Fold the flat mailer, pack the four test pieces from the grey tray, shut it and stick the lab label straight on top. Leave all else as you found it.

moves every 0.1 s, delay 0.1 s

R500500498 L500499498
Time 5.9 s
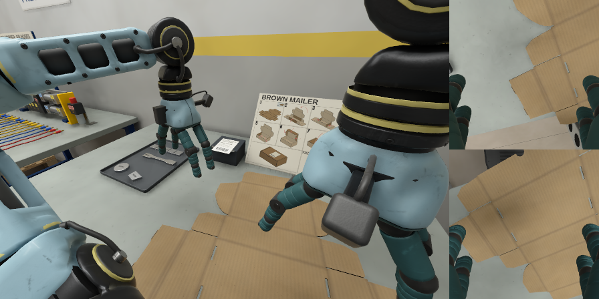C529 R528547279500600500426500567112t519434631i519566631m481566631r481434631e577507222 L477553335500600500574500433112t519566631i519434631m481434631r481566631e414514295 E542529

E490505
E465519
E431537
E399554
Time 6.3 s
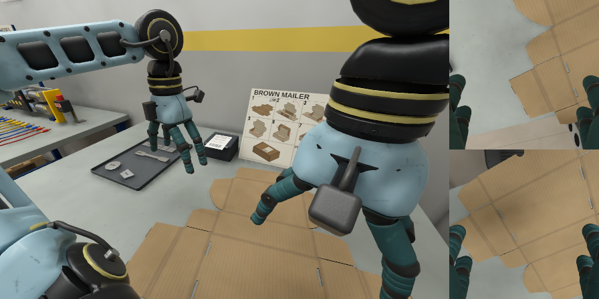C531 R524546281500600500421500562112t519434631i519566631m481566631r481434631e578507228 L469552334500600500579500438112t519566631i519434631m481434631r481566631e410514289 E538531

E380565
E378566
E395557
E428539
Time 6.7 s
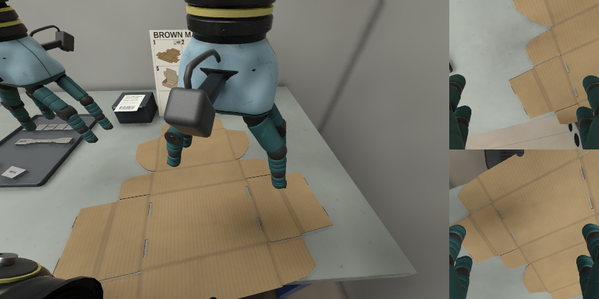C546 R497540288500600500402500519112t519434631i519566631m481566631r481434631e569501266 L424547310500600500598500482112t519566631i519434631m481434631r481566631e392508242 E511546

R501499499
hold
hold
hold
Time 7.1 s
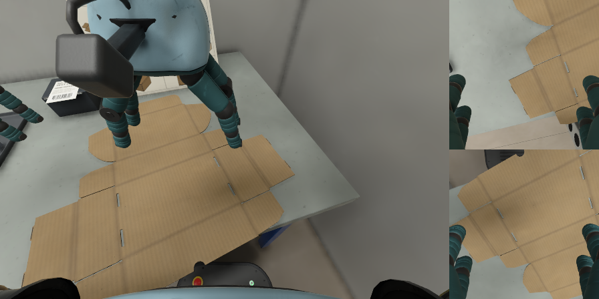C552 R486538288500600500400500500112t519434631i519566631m481566631r481434631e560499280 L410545295500600500600500500112t519566631i519434631m481434631r481566631e391506223 E500552

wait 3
R501498499 L501498499
R501494499e499494500 L501493499e500494501
R501487499e500487500 L501487499e500487501
R501480499e500479500 L501479499e500479500
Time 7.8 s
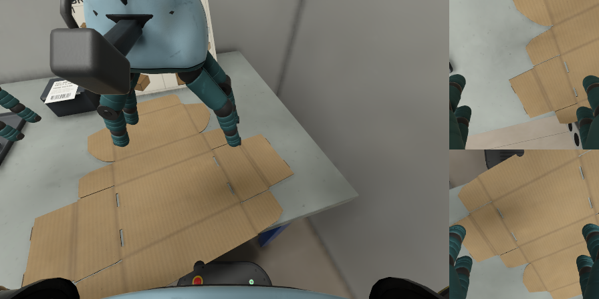C552 R486538288500600500400500500112t519434631i519566631m481566631r481434631e560499280 L410544295500600500600500500112t519566631i519434631m481434631r481566631e391506223 E500552

R501473499e499474500 L501473499e500474500
R501467499e499472500 L501467499e501471501
R501466499e498471500 L501466499e501470501
R501466498e499471500 L501466499e501470501
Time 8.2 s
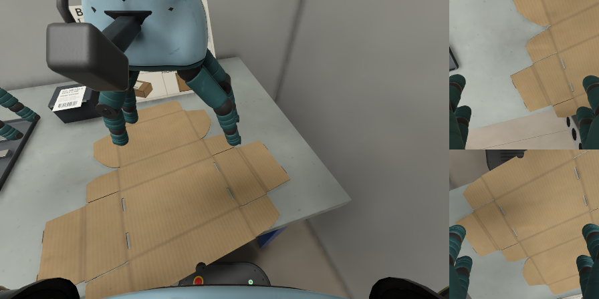C552 R486537288500600500400500500112t519434631i519566631m481566631r481434631e560500280 L410544295500600500600500501112t519566631i519434631m481434631r481566631e392507223 E500552

R501469498e499471500 L501468499e500471501
R501471499e500471500 L501471499e500471500
R501472499e500471500 L501471499e500472500
R501471499e500472500 L501471499e500472500
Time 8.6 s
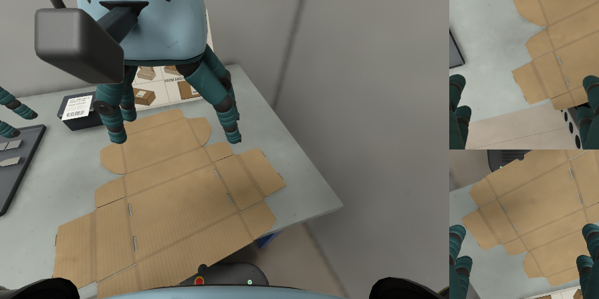C552 R486537288500600500400500500112t519434631i519566631m481566631r481434631e560499280 L410543295500600500600500500112t519566631i519434631m481434631r481566631e392505223 E500552

R501472499e500472500 L501471499e500472500
R501471499e500472500 L501471499e500472500
R501471499e500472500 L501471499e500472500
R501473499e500472501 L501473499e499472500
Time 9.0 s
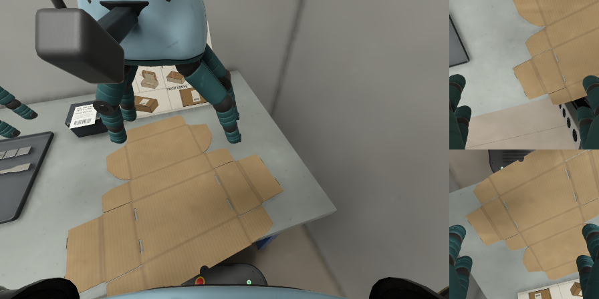C552 R486537288500600500400500500112t519434631i519566631m481566631r481434631e560499280 L410543295500600500600500500112t519566631i519434631m481434631r481566631e392505223 E500552

R501472498e500472501 L501471499e499472500
R502471499e500471501 L502471499e500471500
R502470499e500471500 L502470499e500471500
R502471499e500471500 L502471498e500471500
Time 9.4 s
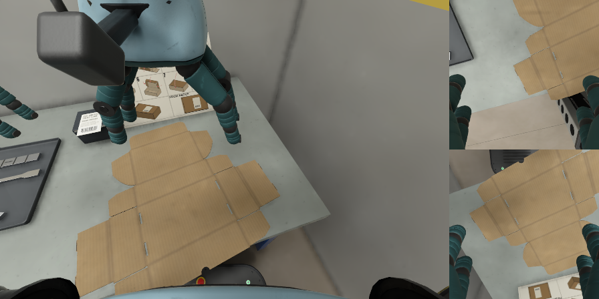C552 R486537288500600500400500500112t519434631i519566631m481566631r481434631e560499280 L410543295500600500600500500112t519566631i519434631m481434631r481566631e392506223 E500552

R501471498e500471500 L501471498e500472500
R501473498e500472501 L501472498e499472500
R501477498e501472501 L501477499e498473500
R501484499e501479502 L501483499e498479500
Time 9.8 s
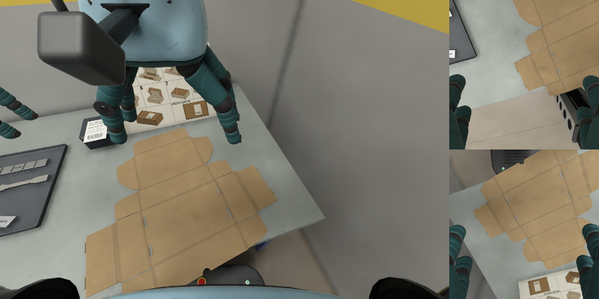C552 R486537288500600500400500500112t519434631i519566631m481566631r481434631e560500280 L410543295500600500600500501112t519566631i519434631m481434631r481566631e392507223 E500552

hold
hold
hold
R501498499
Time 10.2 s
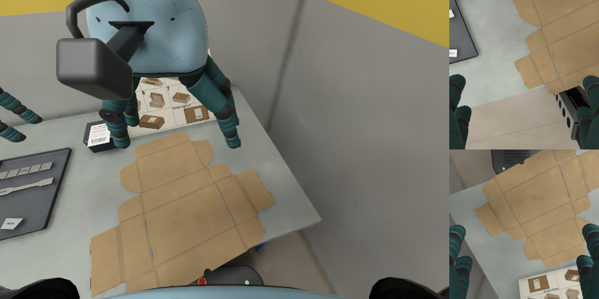C552 R486539288500600500400500500112t519434631i519566631m481566631r481434631e560499280 L410545295500600500600500500112t519566631i519434631m481434631r481566631e391506223 E500552

hold
hold
hold
B499500502
B493500511
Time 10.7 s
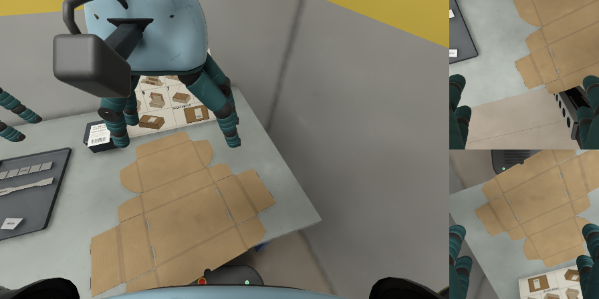C552 R486539288500600500400500500112t519434631i519566631m481566631r481434631e560499280 L410545295500600500600500500112t519566631i519434631m481434631r481566631e391506223 E500552

B483501527
B473501545
B465501558
B460501565
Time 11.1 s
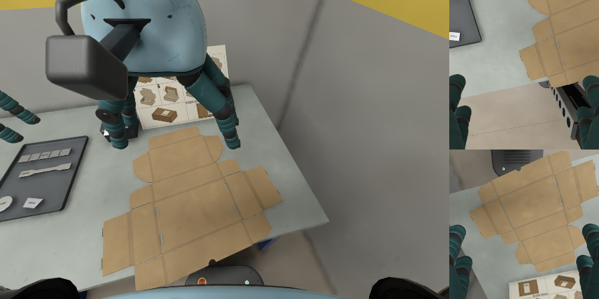C552 R485538287500600499400500500112t519434631i519566631m481566631r481434631e561499278 L410545294500600500600500501112t519566631i519434631m481434631r481566631e391506224 E500552

B460502565
B465501558
B473501545
B484501528
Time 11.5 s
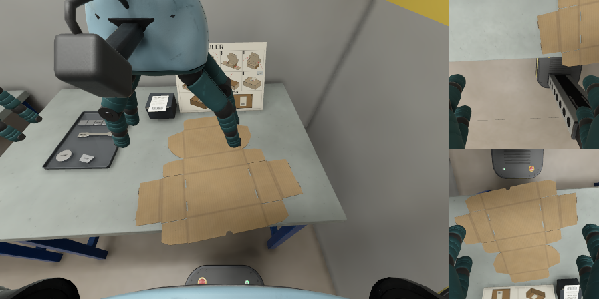C552 R486538288500600500400500500112t519434631i519566631m481566631r481434631e561499282 L410545295500600500600500500112t519566631i519434631m481434631r481566631e392506224 E500552

hold
hold
hold
R501500500
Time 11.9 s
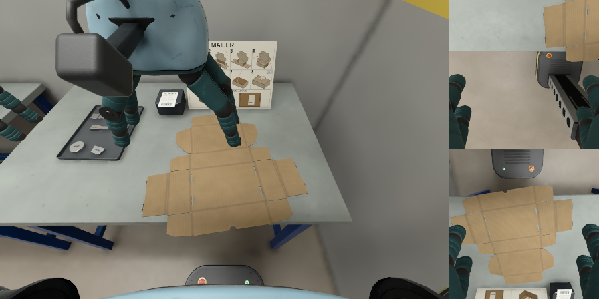C552 R486539288500600500400500500112t519434631i519566631m481566631r481434631e560499280 L410545295500600500600500500112t519566631i519434631m481434631r481566631e391506223 E500552

hold
hold
hold
hold
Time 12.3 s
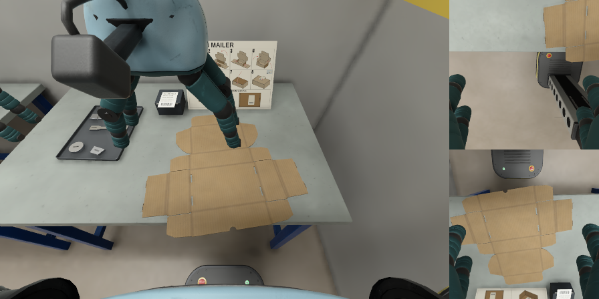C552 R486538288500600500400500500112t519434631i519566631m481566631r481434631e560499280 L410545295500600500600500500112t519566631i519434631m481434631r481566631e391506223 E500552

hold
hold
hold
hold
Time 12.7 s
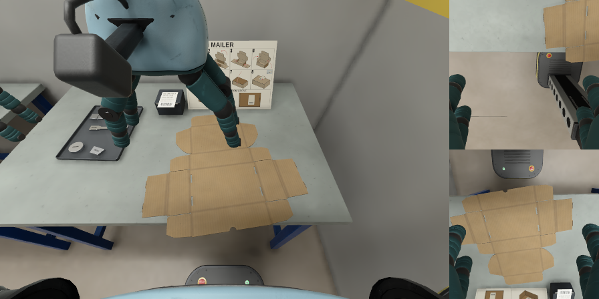C552 R486539288500600500400500500112t519434631i519566631m481566631r481434631e560499280 L410545295500600500600500500112t519566631i519434631m481434631r481566631e391506223 E500552

R501500499
R500501503501501502500
R498504510503503504500
R494507519505506509500e508507508
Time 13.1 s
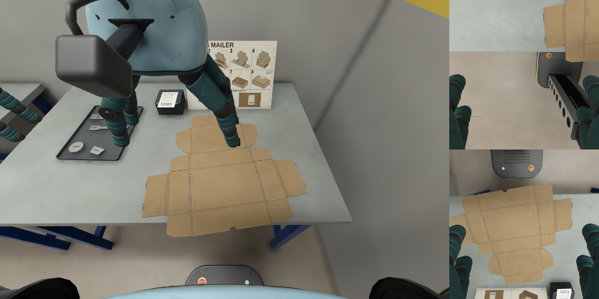C552 R485539289499600500400499500112t519434631i519566631m481566631r481434631e560499280 L410545295500600500600500500112t519566631i519434631m481434631r481566631e391506223 E500552

R491510528507510513500e512512513
R487513539510513519500e517518517
R484514549512515524500e522522519
R481514558514517530500e527528521
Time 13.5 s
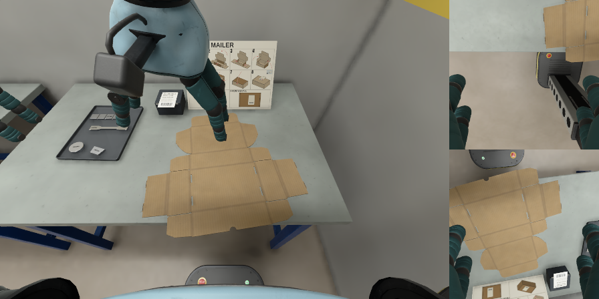C552 R482542298486599509402485510112t519434631i519566631m481566631r481434631e564502283 L410545295500600500600500500112t519566631i519434631m481434631r481566631e391506223 E500552

R480512564515517535500e531533522
R479510566516517540500e535540522
R481505564516515545500e539546521
R484500557516511549500e542553518
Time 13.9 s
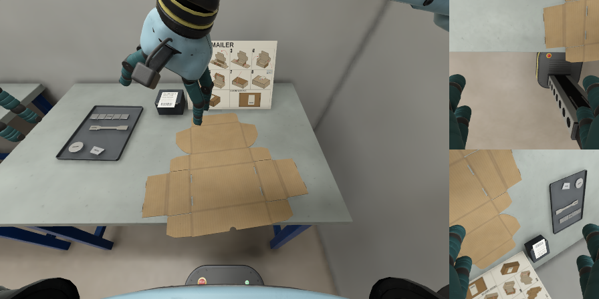C552 R475546316459588526414454521112t519434631i519566631m481566631r481434631e572512290 L410545295500600500600500500112t519566631i519434631m481434631r481566631e391506223 E500552

R488495545515505552500e545557513
R494490528515498553500e546560506
R500484512518490550500e544559500
R507478500526484543500e539554495
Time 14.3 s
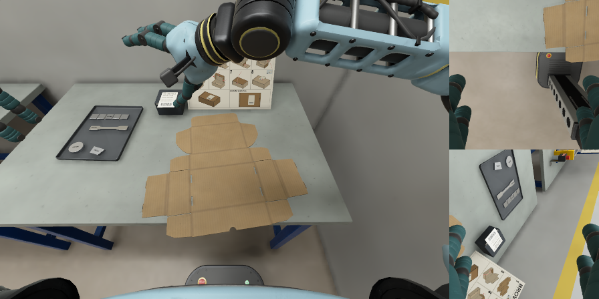C552 R469544334421544543458411515112t519434631i519566631m481566631r481434631e585528295 L410545295500600500600500500112t519566631i519434631m481434631r481566631e391506222 E500552

R512473493537479533500e532543492
R516476490548477521500e525533491
R518487485556476509500e520525491
R520506481560475498500e517520491
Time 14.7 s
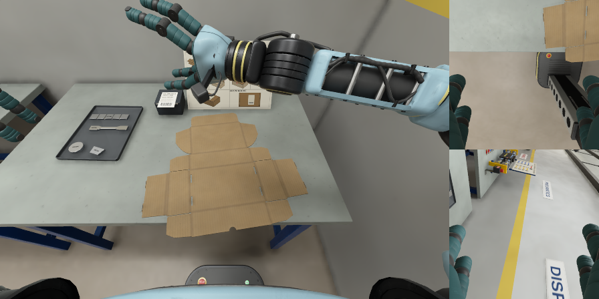C552 R471535333405499532492404472112t519434631i519566631m481566631r481434631e595542293 L410545295500600500600500500112t519566631i519434631m481434631r481566631e391506222 E500552

R523530477560474488500e515517491
R527556476557473479500e514516491
R533579480552473470500e513514491
R542597487547474463500e512512491
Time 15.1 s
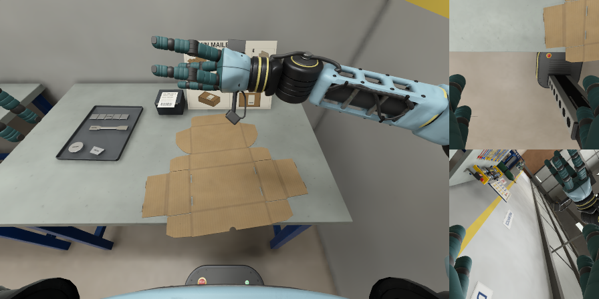C552 R478544326400498502499441420112t519434631i519566631m481566631r481434631e601548290 L410545295500600500600500500112t519566631i519434631m481434631r481566631e391506222 E500552

R554609495541476457500e512510491
R567614504535478452500e511510490 Le501499501
R579612511529481449500e510508491 Le501498501
R590604517524484447500e508507492 Le500499501
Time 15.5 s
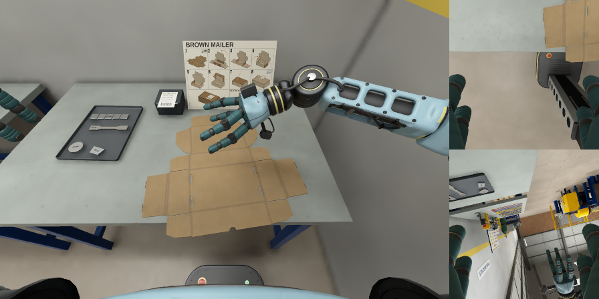C552 R494578324411543487505481402112t519434631i519566631m481566631r481434631e605552287 L410545295500600500600500500112t519566631i519434631m481434631r481566631e391506222 E500552

R597592520519488447500e507505493
R599578521515491449500e506506493
R598563520511494452500e505506494
R592548518509496456500e504505495
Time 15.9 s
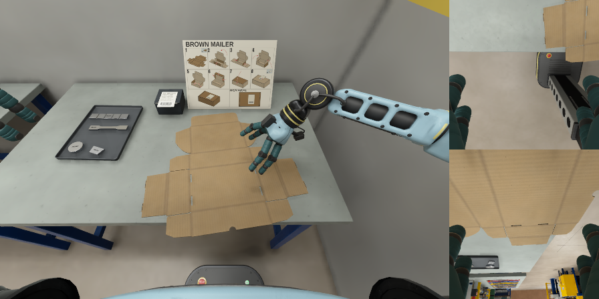C552 R520604329443581490513496401112t519434631i519566631m481566631r481434631e608554283 L410544295500600500600500500112t519566631i519434631m481434631r481566631e391506223 E500552

R584536514507498461500e503504496
R572525511505499467500e503502497
R558517508503500473500e502501498
R544510506502500480500e500502500
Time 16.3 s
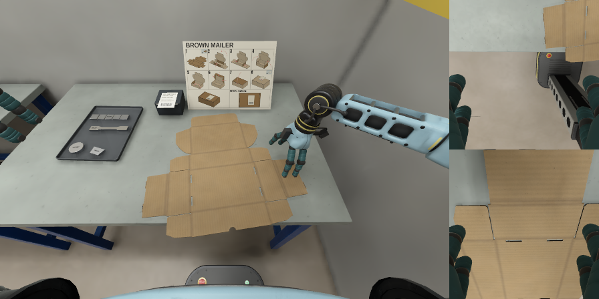C552 R548619335482598496515498401112t519434631i519566631m481566631r481434631e610557281 L410545295500600500600500500112t519566631i519434631m481434631r481566631e391506222 E500552

R528505503502500487500
R515502501501500492500
hold
hold
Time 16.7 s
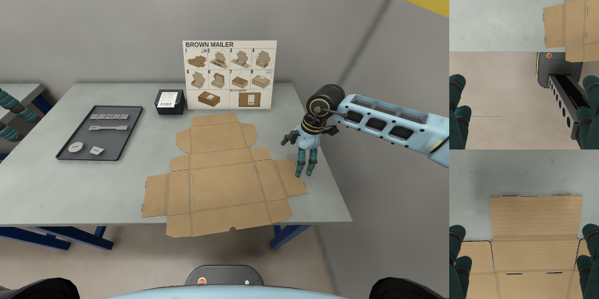C552 R560622337499600498515498401112t519434631i519566631m481566631r481434631e610557281 L410544295500600500600500500112t519566631i519434631m481434631r481566631e391506222 E500552

hold
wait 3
R501499498
hold
hold
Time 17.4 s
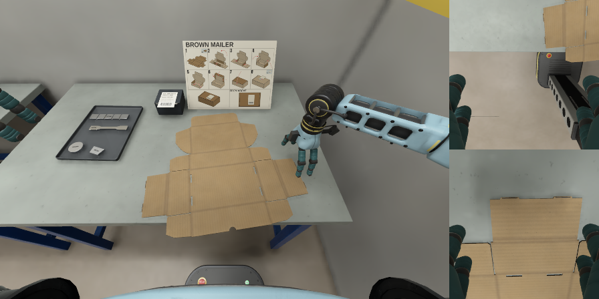C552 R560622337501600498515497401112t519434631i519566631m481566631r481434631e610557281 L410545295500600500600500500112t519566631i519434631m481434631r481566631e391506223 E500552

hold
R500499499
L497501499500497500500
L491505499501491499500e494506499
L482511500502482498500e488514497
L473520501502471497500e481524496
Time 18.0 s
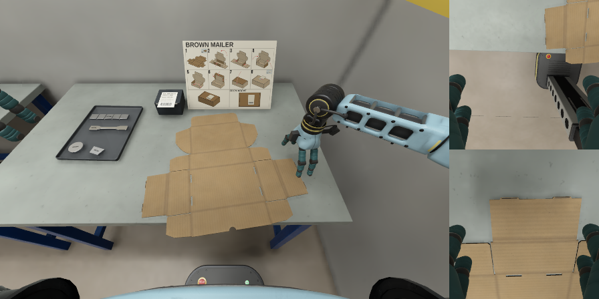C552 R560621336501600498515497401112t519434631i519566631m481566631r481434631e610556281 L409545295500600500600500503112t519566631i519434631m481434631r481566631e390507222 E500552

L466530503502461495500e477533497
L463541506501453494500e473542499
L465552510500447494500e471550504
L472562515498443494500e471556512
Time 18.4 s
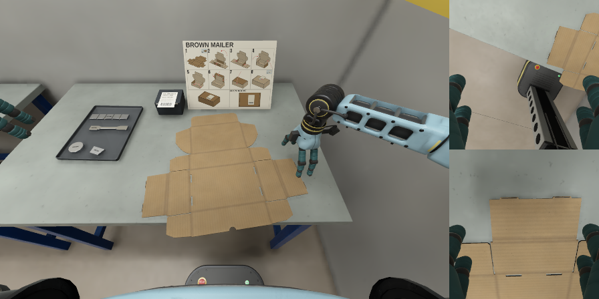C552 R560621336501600498515497401112t519434631i519566631m481566631r481434631e610557281 L398555297506600504589493546112t519566631i519434631m481434631r481566631e384516221 E500552

L484571521496441495500e472563521
L500578529494442495500e476566533
L520583538493445496500e481566547
L542584545492451497500e489562560
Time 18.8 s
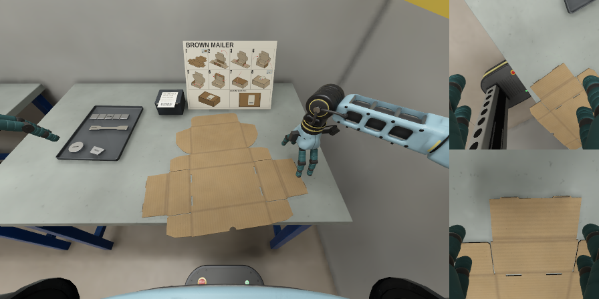C552 R560621337501600498515498401112t519434631i519566631m481566631r481434631e611557281 L392574302511599504551491586112t519566631i519434631m481434631r481566631e375534226 E500552

Re500500501 L561581546491460499500e499554569
L575574542492470500500e507546574
L580566534493478502500e515530573
L577556526495484505500e521519569
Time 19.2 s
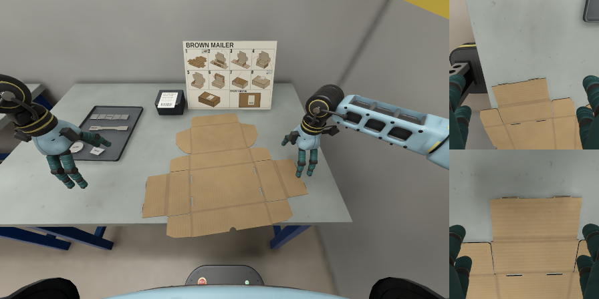C552 R560622336501600498515497401112t519434631i519566631m481566631r481434631e611557281 L410603317513599499502501600112t519566631i519434631m481434631r481566631e373553245 E500552

L568545518497489508500e523508561
L555536512499492509500e523504551
L542528508500494508500e521499541
L529520504501496506500e516499528
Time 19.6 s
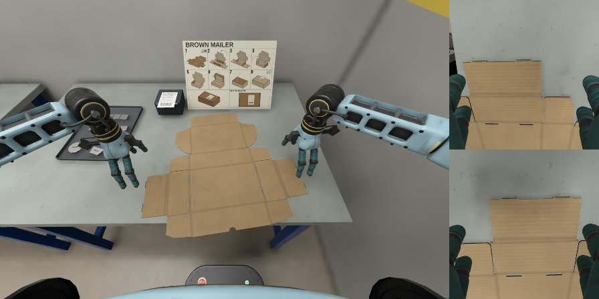C552 R560622336501600498515497401112t519434631i519566631m481566631r481434631e610557280 L429616323506600495490506599112t519566631i519434631m481434631r481566631e379558265 E500552

L517512502501497504500e511498518
L509505500
hold
hold
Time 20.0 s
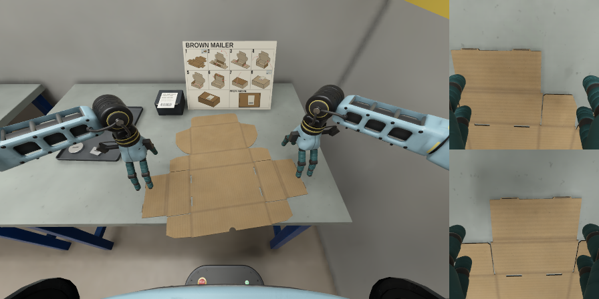C552 R560622336501600498515497401112t519434631i519566631m481566631r481434631e610557280 L436622325501600496485504599112t519566631i519434631m481434631r481566631e383558272 E500552

hold
L500500499
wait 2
L500499498
hold
L500499498
hold
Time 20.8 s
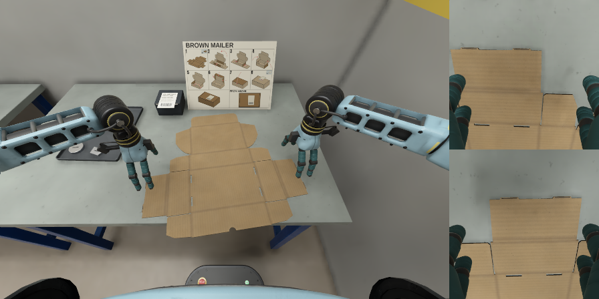C552 R560622336501600498515497401112t519434631i519566631m481566631r481434631e610557280 L436622325501600496485504599112t519566631i519434631m481434631r481566631e383558272 E500552

hold
R500503499 L500503499t500492500i500508500m500508500r500492500
R500507499 L500507499t500488500i500512500m500512500r500488500
R500510499 L500509499t500488500i500512500m500512500r500488500
R500510499 L500510499t500489500i500511500m500511500r500489500
R500510499 L500510499t500489500i500511500m500511500r500489500
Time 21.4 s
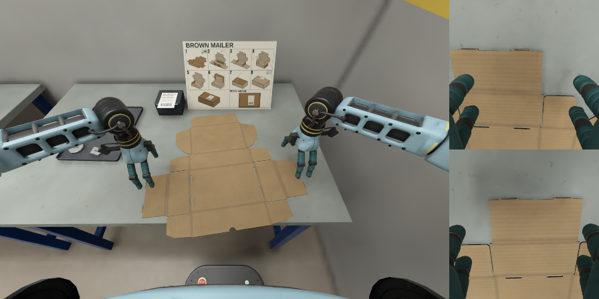C552 R560624336501600497515497401112t519434631i519566631m481566631r481434631e610558281 L436624325501600496485504599095t519555631i519444631m481444631r481556631e383558272 E500552

R500510499 L500511499501500501500t500489500i500511500m500511500r500489500
R500511499 L500511499t500490500i500511500m500511500r500489500
R500511499 L500511499t500497500i500505500m500505500r500495500
R500511499501500501500 L500510499t500487498i500519498m500519498r500481498
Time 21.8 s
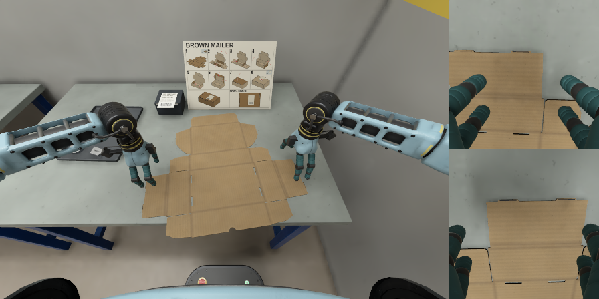C552 R560627336501600497515497401112t519434631i519566631m481566631r481434631e610559281 L436627325501600496485504599073t519544631i519455631m481455631r481545631e384559272 E500552

R500510499 L500510499t500497500i500504500m500504500r500496500
Lt500487498i500519497m500519497r500481497
Lt500505500i500494500m500494500r500506500
Lt500505500
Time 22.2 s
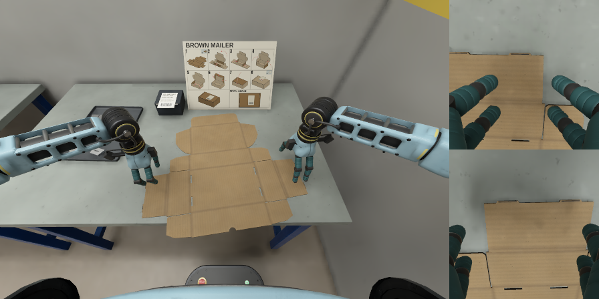C552 R560631336500600498515498401112t519434631i519566631m481566631r481434631e610560281 L436631325500600496485504599050t519534631i519467631m481467631r481533631e384560273 E500552

hold
R500500499
Li500498500m500498500r500502500
R500502499 L500502499
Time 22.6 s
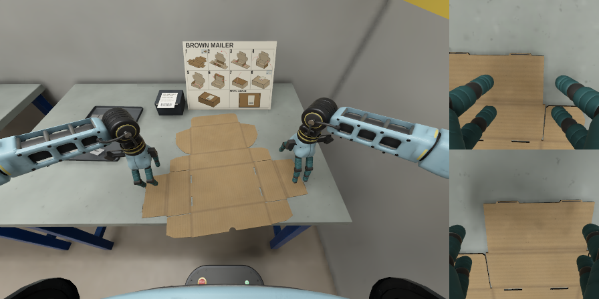C552 R560631336500600498515498401112t519434631i519566631m481566631r481434631e610560280 L436631325500600496485503599061t519539631i519461631m481461631r481539631e384561273 E500552

R501511499 L501511499
R501521500 L502521498
R502527501 L502527499
R502528501 L502529499
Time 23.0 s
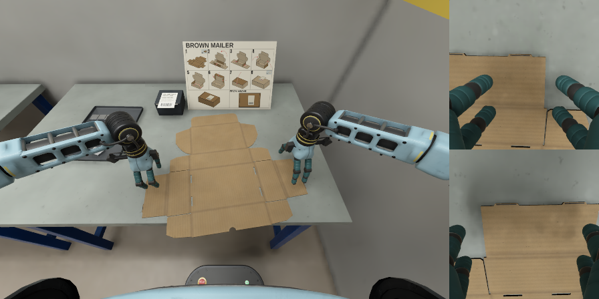C552 R560635336500600498515498401112t519434631i519566631m481566631r481434631e610562281 L437635325500600496485504599061t519539631i519461631m481461631r481539631e384561273 E500552

R502525500500499500500 L501526499
R501521500 L501521498
L501513498
R500507499
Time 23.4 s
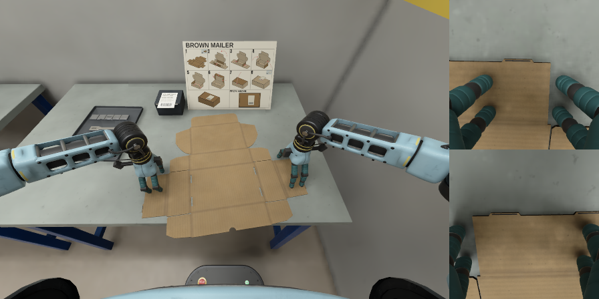C552 R561643337500600497515498401112t519434631i519566631m481566631r481434631e608565281 L437643325500600496485504599061t519539631i519461631m481461631r481539631e386565274 E500552

L500505498500499500500
L500505499
hold
Lm500499501
R500503498 L500505498t500500501i500498501r500500501
R501501490500501500500 L501504493500500500500
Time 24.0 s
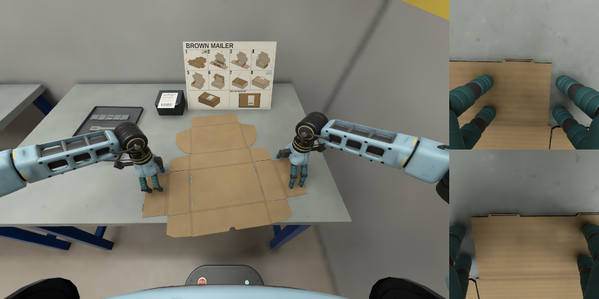C552 R561643338500600498516498401112t519434631i519566631m481566631r481434631e607565283 L437643325500600497485503599061t519539631i519462631m481462631r481539631e386565275 E500552

R502500481500502500500 L501502487500501500500
R502500470500503500500 L501502482500503500500m500498501
R502500462500504500500 L501503478500504500500r500498500
R502500456500505500500t500502501r500502501 L501503476500505500500i500496500
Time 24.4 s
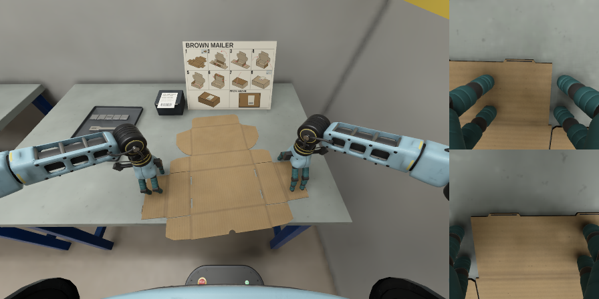C552 R561643333500600498514498401112t519433631i519566631m481566631r481433631e610565279 L437643322500600497486503599061t519540631i519463631m481462631r481540631e385565273 E500552

R502500452500506500500 L501503475500505500500r500498500
R502500450500506500500i500499500m500499500r500501500 L501503475500505500500i500497500m500497500r500499500
R502500450500506500500 L501503474500505500500i500501500
R502499451499506500500 L501503475500506500500t500498500m500496500
